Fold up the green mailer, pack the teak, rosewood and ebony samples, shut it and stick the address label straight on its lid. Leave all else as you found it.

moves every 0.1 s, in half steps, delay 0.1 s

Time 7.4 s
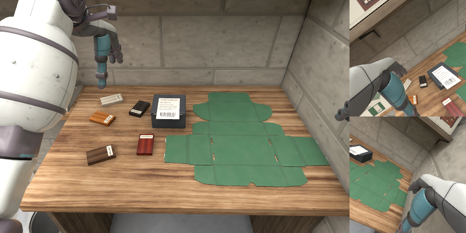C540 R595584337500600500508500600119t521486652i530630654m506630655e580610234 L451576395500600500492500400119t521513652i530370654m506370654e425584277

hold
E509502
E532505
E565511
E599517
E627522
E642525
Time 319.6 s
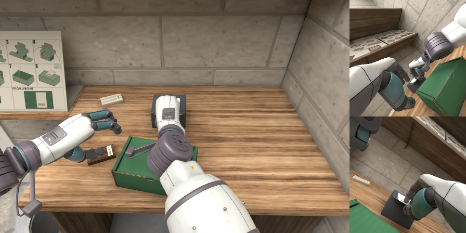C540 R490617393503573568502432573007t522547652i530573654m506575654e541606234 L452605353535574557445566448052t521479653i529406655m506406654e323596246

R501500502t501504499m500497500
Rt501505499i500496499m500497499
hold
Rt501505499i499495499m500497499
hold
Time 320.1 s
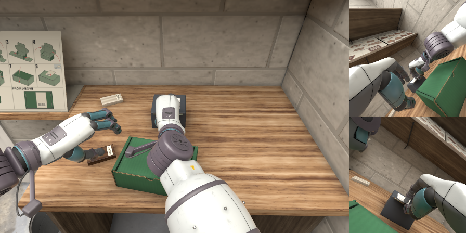C540 R490617393502573568502432573003t522550651i530572654m506574654e541606234 L452605353535574557445566448052t521479653i529406655m506406654e323596246

Rm500496499
Rt501505498i500494498
hold
R500502500500500500500
R501492497504500500500
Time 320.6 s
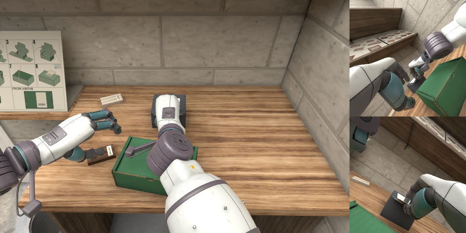C540 R490616393502573568502431573001t522551651i530572654m506573654e541606234 L452605353535574557445566448052t521479653i529406655m506406654e323596246

R500480496509500499500t501504499
R500470493512500500500
R501464490513500501500e492508484
R501456490514500500500t500503499e492508484
R501446490516500499500e489510483
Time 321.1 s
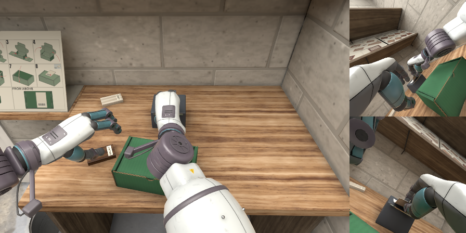C540 R490608392502566575502425566000t522552651i530569653m506571653e539608230 L452605353535574557445566448052t521479653i529406655m506406654e323596246

R500444488516502499500e486510483
R500444488518502498500m500498499e485512484
R500442488518500498500e483512485
R500448488516500499500e483512485
R500466493m500499500e486506490
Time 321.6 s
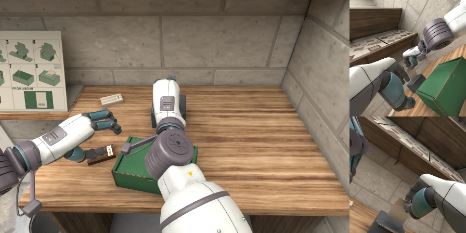C540 R490593389503554584502416554000t522552651i530569653m506571653e536610226 L452605353535574557445566448052t521479653i529406655m506406654e323596246

R499488498504500500500e491504496
Re494502499
hold
R501498494i500497500m500498499
R499502465499504503500
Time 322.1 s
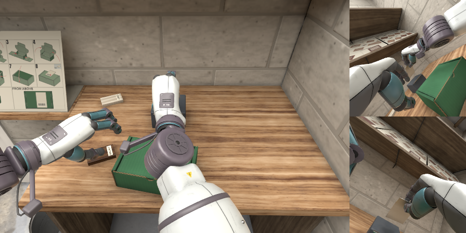C540 R490591389503552585502415552000t522552651i530569653m506571653e535611226 L452605354535574557445566448052t521479653i529406655m506406654e323596246

R497502436500510504500t500504499 L500500500498500501500t500498500i500503500m500502500
R492502417500512504500i500497499e473526425 L508496505493502504500m500501500
R494500416502512503500t500505499e475522423 L515492509487504509500t501492499i500506499m500502500
R498500418500512504500 L520492513483504511500t500497500i500503500m500502500
R496502419500512504500i500496499m500498500 L520494513481504512500t500496500i500504500m500505500
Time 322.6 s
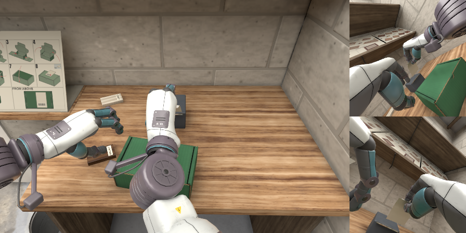C540 R489591369508552585510415551000t522552651i530569654m506570653e529616208 L454604355532580551441559444043t522473653i529411654m506409654e322592257

R495502418500512504500 L521492510483506514500t499497500i500503500m500505500
R494504416500512504500t500505498m500497499e465510418 L518490510483506514500i500504500m500505500
R495508425500510504500t500506498e469506425 L519490511481504512500t500497500i500504500m500505500
R495516437502508503500e468504431 L520492513481504512500t500497500i500505500m500505500
R496532457501506502500i500495498e472502444 L522494512481506512500t500497500m500505500
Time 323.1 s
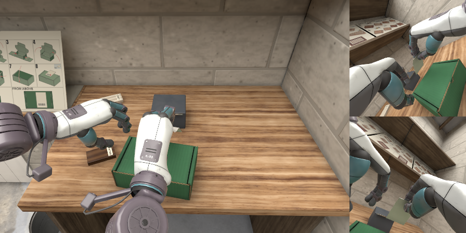C540 R488593349514552584518415550000t522552651i530569654m505570654e520619187 L459603357524590536433542439032t521469653i529417655m506417654e325585275

R497536476e481500462 L522492512481506512500t500496500i500504500m500505500
R499526491e491500482 L522492512481504512500i500504500m500504500
Re496500493 L522494512481504512500t500495500i500505500m500504500
L522492512483506511500i500504500m500504500
L520492513484506512500t500495500i500505500m500505500
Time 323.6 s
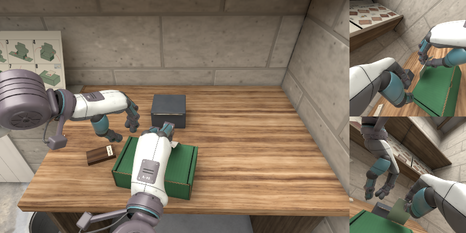C540 R488598346515552584519415549000t522552651i530568654m505570654e518619182 L464601360515597521427525437019t521464653i529424655m506424654e333580290

L519494511483504514500t500496500i500504500m500504500
L522492512481504512500t500496500i501505500m500505500
L522492512481504512500t500496500i501506500m500505500
L521494510483504511500t500496500i500506500m500505500
L512496507490504506500t500496500i500506500m500505500
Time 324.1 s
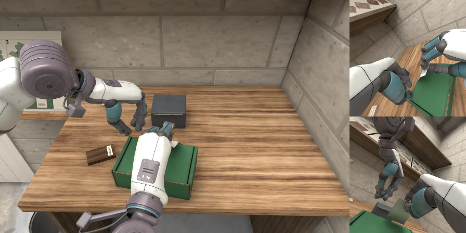C540 R488598346515552584519415549000t522552651i530568654m505570654e518619182 L469600362505600505422507437006t522457653i530432655m506431655e343576301

L505498504497502502500t500496500m500504500
Lt500496500m500503500
Lt500496500
Lt500496500
L500500500t500496500
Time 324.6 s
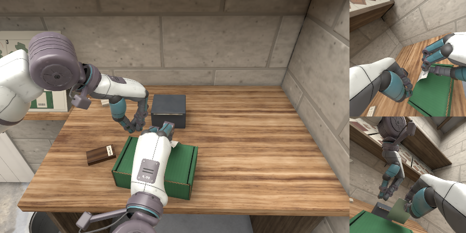C540 R487598346515552584519415549000t522552651i530568654m505570654e518619182 L470600362504600503422505438000t522452653i530435655m506436655e344576303

R500506500 Lt500494498i499505498m500502499
R498516497 Lt501485494i499511495m500505497
R497524492 Lt502483493i499513494m500506497
R499526487 Lt501491497i500507497m500502499
R496526483 Lt501500500i500502499m500498501
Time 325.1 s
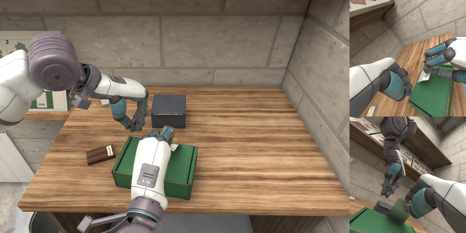C540 R487602345515552584519415549000t522552651i530568654m505570654e516619179 L470600362504600503422505438000t521448652i530436654m506439653e344576303

R495526482 Lt500501500i500501500
R496526483 L517508496
R498528485 L546522487e536514508
R500528488 L570534479i500502499
R500528488 L580536477
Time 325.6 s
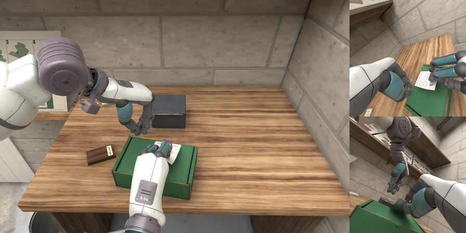C540 R486609340515552584519415549000t522552651i530568654m505570654e514618174 L478604360504600503422505438000t521451652i530436655m506437654e350579304

R499522491e506498491 L564528481
R500512496e508498497 L531514490
hold
hold
R497500499497500499500
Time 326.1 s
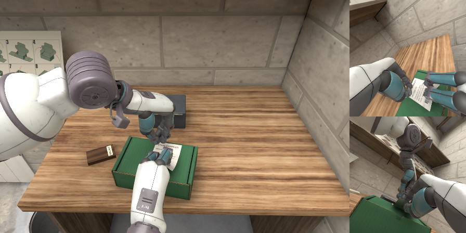C540 R486612339515552584519415549000t522552651i530568654m505570654e515618173 L486607358504600503422505438000t521451652i530436654m506437654e357582304

Lt501498500i500503499
hold
hold
L512514497
L523526495
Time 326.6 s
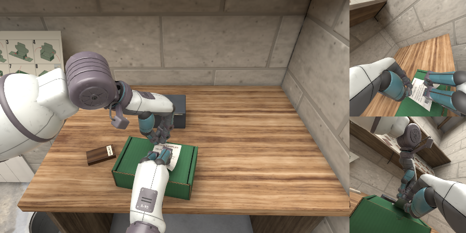C540 R486612339515553584519415550000t522552651i530568654m505570654e515618173 L487608358504600503422505438000t521450653i530436654m506437654e358582304

R500502500 L525532494
L516526499
L509526499
L502522499
L497514499
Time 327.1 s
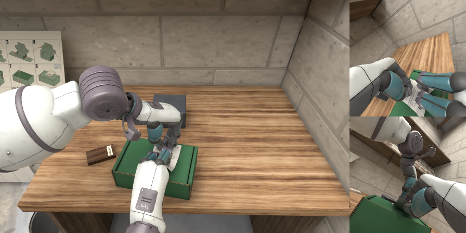C540 R486612339515553584519415550000t522552651i530568654m505570654e515618173 L491615357504600503422505438000t521450653i530436654m506437654e361585302

Lt502489496i499508497m501503499
L498510501t503479492i499515494m501506497
Lt504475489i498518492m501508496
Rt500505499i500497499
R501496502t500502500i500499500m500499500
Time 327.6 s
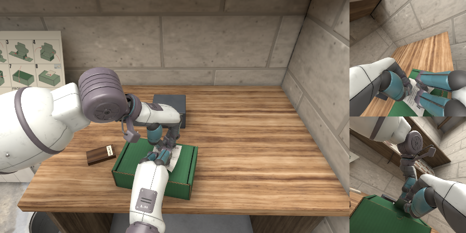C540 R486612339515553584519415550000t522552651i530568654m505570653e515618173 L491615356504600503422505438000t519448652i525437654m506439653e361585302

R502494503t500499500i500501500m500501500
R502494503
R502496503t500501500i500499500m500499500
R503496505t500501500i500499500m500499500
R503496505t500499500i500501500m500502500
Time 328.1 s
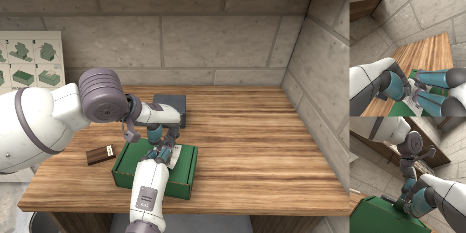C540 R486611340515553584519415550000t522551652i530569654m505570654e515618173 L491615356504600503422505438000t519448652i525437654m506439653e361585302

Rt499495499i500505499m500505499
R500500500t499494499m500504500
R497498488i500502500
R494498475
R493496467
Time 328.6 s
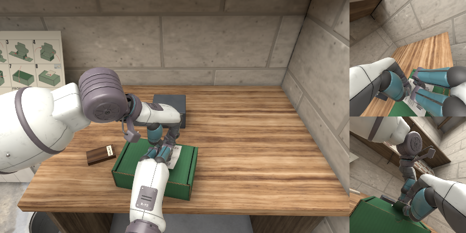C540 R486611338515553584519415550010t522543652i530573654m505574654e515618171 L491615357504600503422505438000t519448652i526437654m506439653e361585302

R492496462
R492494462t499503499
R492496465t499504499
R493496478t500505499
Rt500505499
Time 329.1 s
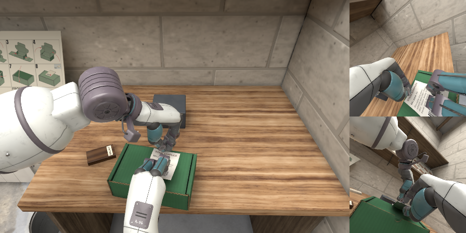C540 R485610330515553584519415550008t521545652i530573654m505574654e514616164 L490614356504600503422505438000t519448652i526436654m506439653e361585302

Rt500504499
Rt500503499
R501498497t500503499
hold
hold
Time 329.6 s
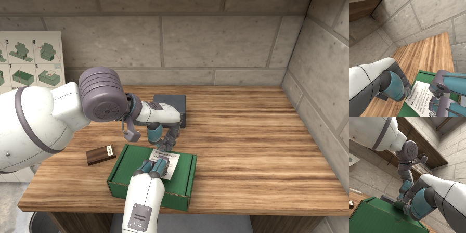C540 R485610330515553584519415550005t522548651i530573654m505574654e514616164 L490614357504600503422505438000t519448652i526436654m506439653e361585302

Rt500501500 L498512501t505480492i503515494m500504498
Lt504488495i504510496m499502499
Lt503495498i503505498m499499500
Rt499494501i500503500m500502500 L499498498t502501500i502501500m499497501
R501498502i500502501m500501501 L498478497t502493497i500506498m500501500
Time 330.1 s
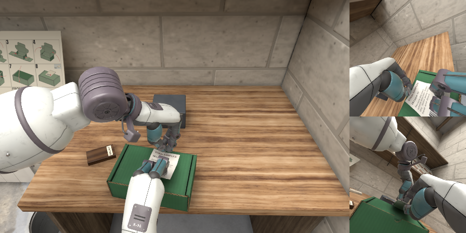C540 R484610330515553584519415550005t522548651i530573654m505574654e514616164 L490615357504600503422505438000t520448651i530436654m505438653e361585302

R502496503t499488502i500505501m500504501 L492470484t501495497i500504498m500500499
R500494504t500488501i500505500m500504500 L483478466500498500500t501501499i500498499m500496500
Rt500489501i500504500 L481504462t500508501i501491501m499492501
L488518474t500509502i501491502m500492502
L495526489t500506502i500494501
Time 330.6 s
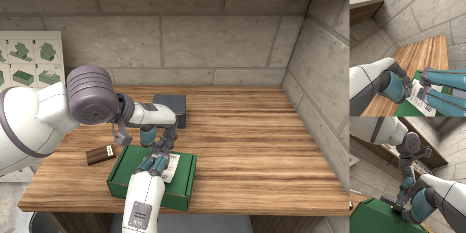C540 R484609330515552584519415550027t521532653i530579654m505579654e514616164 L487612350504600504422505437004t520454652i532429655m505430654e357586300

Rt501499500 L499530498
Rt501500500 L500522500i499500500
Rt501502500 L500514500t501499501i499501500
Lt501501501
Rt501503500 Lt502498499i499504498m501502499
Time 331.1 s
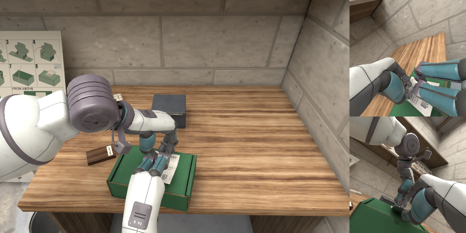C540 R484609330515552584519415550027t521532653i530580654m505580654e514616164 L487615350504600503422505437007t520456653i530428655m505429655e357587299

Rt501503500 Lt502495498i500505498m501503499
R500500496t500503500
R498500489 Lt502492499i500504499m500502499
R498500485t500502500e509494487 L501510502t502491498i499505499m500502499
R497498481e509494485 Li499503499
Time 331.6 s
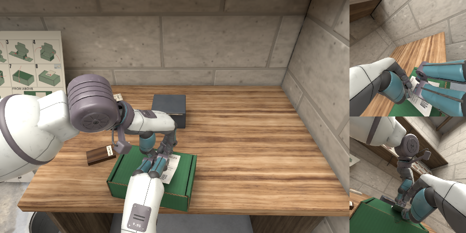C540 R484609329515552584519415550024t522535654i530580654m505580654e515615163 L487615350504600503422505437000t522450651i530434653m506432653e357587299

R499498484 Lt499505502i500495501m500497501
R499500491 Lt499507503
Rt499502499 Lt499508503
Rt499500499 Lt499509503i500497501
Rt499499500 Lt499510502i500498501
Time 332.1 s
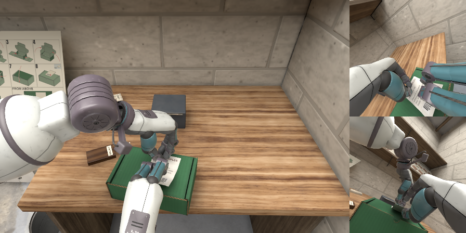C540 R484609327515552584519415550022t522537653i530580654m505580654e515615161 L487615350504600503422505437000t522450652i530430654m506430654e357587299

Lt498510502
Lt498511503
R499500503 Lt498511503i500498501
Lt498511503
Lt498512503
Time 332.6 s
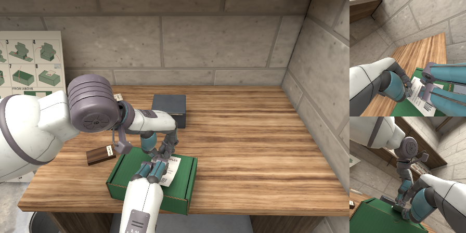C540 R484609327515553584519415550024t521536653i530580654m505580654e515615161 L487615350504600503422505437002t522452653i530429655m506429654e357587299

Lt498512503
hold
Lt497512502
Lt497512502i500501499
L501500502500500500500t497512502
Lt498512502i500501500
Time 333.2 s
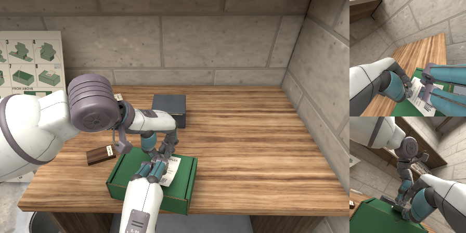C540 R484609327515553584519415550024t521536653i530580654m505580654e515615161 L488614350504600503422505437007t521457654i530429654m506429654e358587299

L498502501
Lt499503500
Lt500501500
L500504500t500499500
R500502500 Lt500498500
R500504500 L500512500t501496500
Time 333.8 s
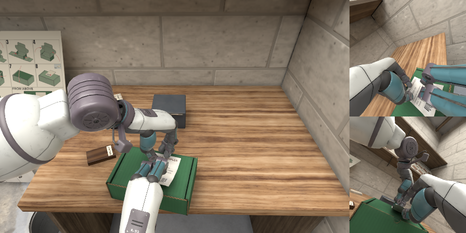C540 R484609327515552584519415550024t521536653i530580654m505580654e515615162 L487614350504600503422505437013t520462655i530429655m506429654e358587299

R502506499 L498520501t501495499
L498522501t501493499
Lt501493499
Lt502493499
Lt502493499
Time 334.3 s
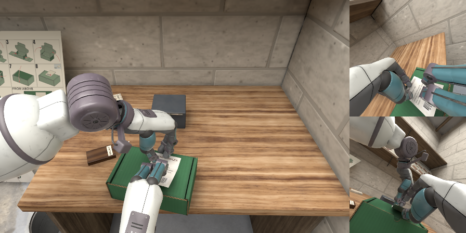C540 R484609326515552584519415550024t521536653i530580654m505580654e515615161 L487614350504600503422505437009t520459654i530429655m506429654e358586299

L502520503502500499500t502492498
Lt503491498
hold
R503500505 Lt503491498
Lt503490497
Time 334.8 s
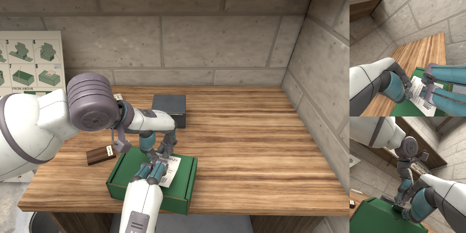C540 R484609327515552584519415550024t521536653i530580654m505580654e515615161 L487614350503600502422504437008t520458654i530429655m506429654e358586299

R503500505 Lt503489497
hold
Lt503492498
Lt501497499
L500516500t501499500i500497501
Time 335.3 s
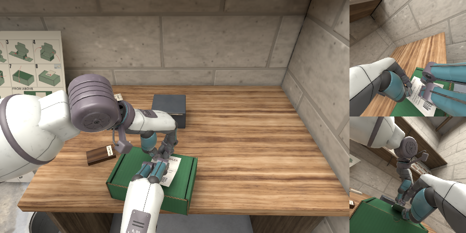C540 R484609327515552584519415550024t521536653i530580654m505580654e515615161 L487615350504600503422505437000t522449652i530432654m506430654e357587299

Lt501500500
Lt500502501i500496501m500499501
R500502500 Lt500503501
R498502494 Lt500504501
R497500488 Lt500505502i500496501m499499501
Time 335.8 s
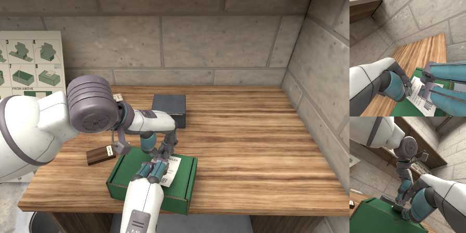C540 R484609327515552584519415550024t521536653i530580654m505580654e515615161 L487615350505600503422506437000t523449652i530431654m506430654e357587298

R499500487 Lt500506502i500495501
R498502489 Lt499507502
Lt499509502
R500502500 Lt499510502i501497501m500498501
Lt499510503
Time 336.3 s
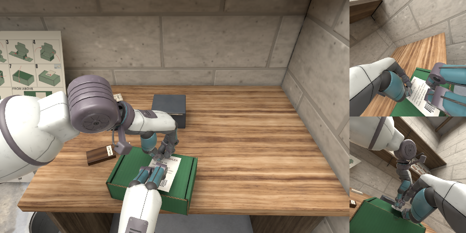C540 R483609324515552584519415550024t521536653i530580654m505580654e515614158 L488615350505600503422506437000t522449652i530429654m505431654e357587298

Lt499511503m500497502
Lt499512503
Lt499513503i500498501
R498502501 Lt498513503m500497502
Lt498514504i499499501
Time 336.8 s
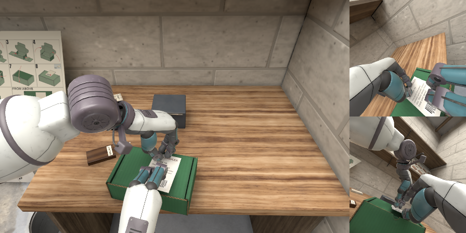C540 R484609324515552584519415550024t521536653i530580654m505580654e515614158 L488615350505600504422506437001t522451652i530428655m506430654e357587298

R500502500 Lt498514503m501496501
Lt498514503
Lt498514503i500501500m500499500
Lt498514503
Lm500502500
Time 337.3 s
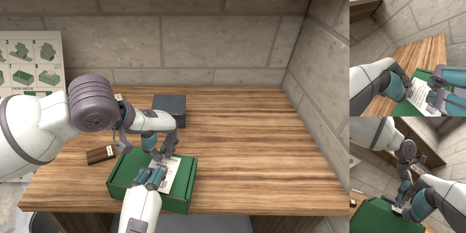C540 R483609324515552584519415550024t521536653i530580654m505580654e515614158 L488614350505600503422506437005t522453653i530428655m506427655e358587299

Lt498515503i500500499m500502499
hold
Li500500499
hold
Lt497516503i500501500
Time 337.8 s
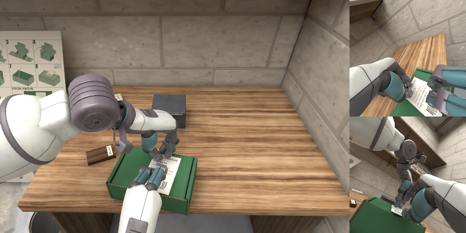C540 R483609324515552584519415550024t521536653i530580654m505580654e515614158 L488614350505600503422506437004t522453653i530429654m506429654e358587299

R498502501t500499500i500502500m501502500 L494518499
R494510490t500498500 L494502499
R488522477 L494484502t497517503i500499500m500499500
R491534482t500499500 L494472513501494502500
R496540498 L494466525502486499500t501498499
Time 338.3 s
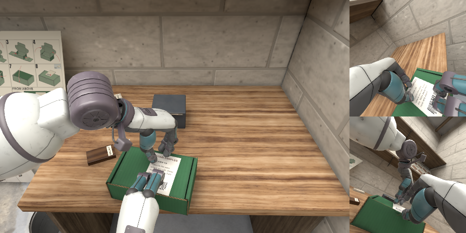C540 R482613321515552584519415550027t521534653i530582654m506581654e515613155 L487611351504600503423505436020t519469656i530429654m506429654e358586300

R504534514 L494478532500480500500t502489498i500499500m500499500
R506520525 L496486538500478500500t502489498
R508506531 L495486541500476500500i500499500m500499500
R505502530 L493486538500478500500t501497499
R507502529 L494492525501486502500
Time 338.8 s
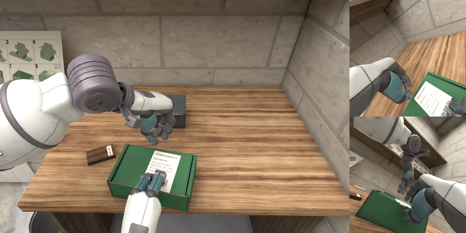C540 R483618327515552584519415550027t521534653i530582654m506581654e515615161 L485606361504600504437506422010t521457654i530428654m506427654e362586302

R507502529 L496498509501494502500
R508502531
R508502531
R508502531
R506502527
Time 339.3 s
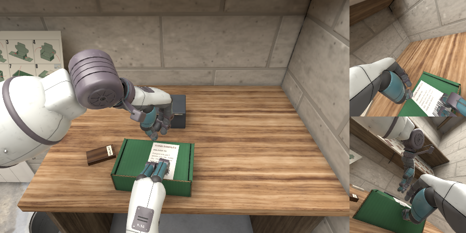C540 R485618335515552584519415550027t521534653i530582654m506581654e514617168 L485605362503600505439506421009t521457653i530428654m506427654e363586302

R500498500e508500502
R493494471
R493496467
hold
hold
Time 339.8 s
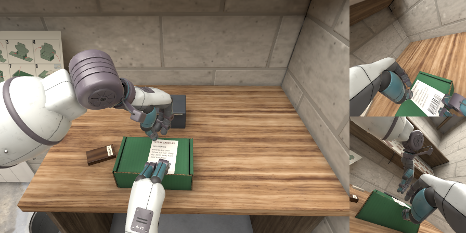C540 R484616332515552584519415550027t521534653i530582654m506581654e515616165 L485605362503600505439506421009t521457653i530428654m506427654e363586302

hold
hold
hold
R500500496
hold
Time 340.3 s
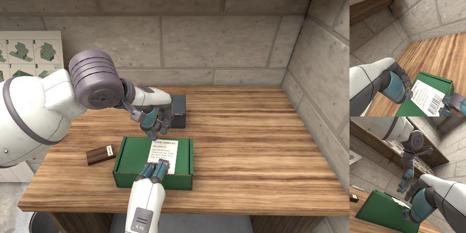C540 R484617332515552584519415550027t521534653i530582654m506581654e515616165 L485606362503600505439506421009t521457653i530428654m506427654e363586302

hold
hold
R505480482
R513462468t500498500i500502500m500502500 L500504500500498500500
R528462470500496500500m500503500 L497512495500488500500
